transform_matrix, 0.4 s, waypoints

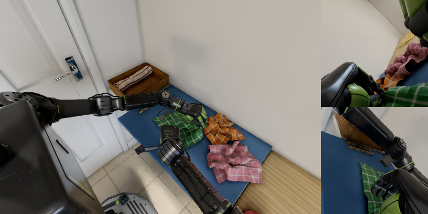R 414 25 58, 16 18 -97, 64 73 24, 43, tips 15 17 124, 21 75 125, 4 75 125, -13 76 122, -27 77 110. L 606 -28 50, 31 -56 -77, -19 75 -63, 0, tips 15 -41 125, 24 -52 126, 4 -50 126, -13 -47 122, -28 -49 110. Base. Camera 162 -265 669, 44 54 -72, 75 -66 -4
right matrix: -0.751 0.642 0.156 0.414 0.660 0.729 0.180 0.025 0.002 0.238 -0.971 0.058; gripper: 0.043; thumb: 0.015 0.017 0.124; index: 0.021 0.075 0.125; middle: 0.004 0.075 0.125; ring: -0.013 0.076 0.122; little: -0.027 0.077 0.110
left matrix: -0.931 -0.190 0.311 0.606 -0.342 0.755 -0.560 -0.028 -0.128 -0.628 -0.768 0.050; gripper: 0.000; thumb: 0.015 -0.041 0.125; index: 0.024 -0.052 0.126; middle: 0.004 -0.050 0.126; ring: -0.013 -0.047 0.122; little: -0.028 -0.049 0.110
base: 0.000 0.000 0.000

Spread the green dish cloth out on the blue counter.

right matrix: -0.658 0.740 0.138 0.408 0.753 0.646 0.126 0.003 0.004 0.187 -0.982 0.078; gripper: 0.042; little: -0.027 0.078 0.110
left matrix: -0.934 -0.191 0.303 0.605 -0.344 0.713 -0.611 -0.027 -0.100 -0.675 -0.731 0.042; thumb: 0.017 -0.065 0.115; index: 0.020 -0.038 0.120; middle: 0.005 -0.043 0.122
